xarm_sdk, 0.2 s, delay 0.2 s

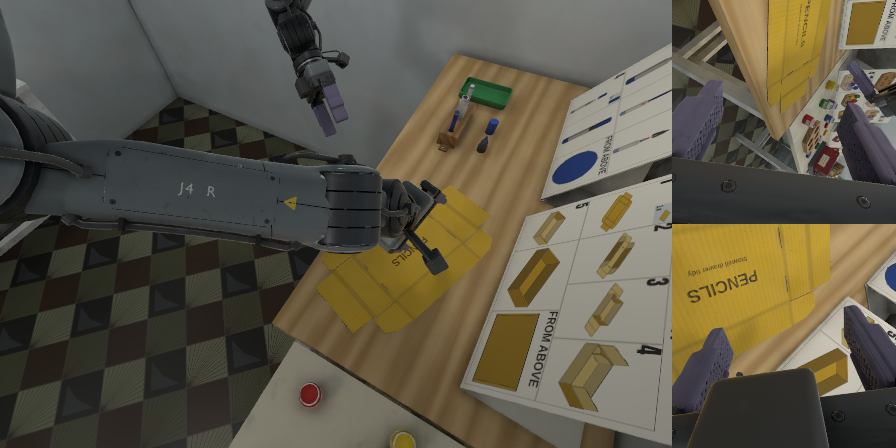R 484 -111 958, 19 59 -79, 24 75 62, 94. L 219 41 956, 69 -43 -57, 49 -30 82, 94. Base. Camera 530 -448 1445, -30 45 -84, 86 50 -4
right.set_servo_cartesian([483.7, -111.3, 958.3, 142.0, -0.2, 162.1])
right.set_gripper_position(850)
left.set_servo_cartesian([218.8, 41.5, 956.4, 125.0, 0.1, 58.0])
left.set_gripper_position(850)
base.move(0.0, 0.0, 0.0)

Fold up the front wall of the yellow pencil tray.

right.set_servo_cartesian([484.8, -105.2, 923.2, 142.0, -0.2, 162.2])
right.set_gripper_position(488)
left.set_servo_cartesian([222.2, 37.3, 929.5, 125.0, 0.1, 58.0])
left.set_gripper_position(488)
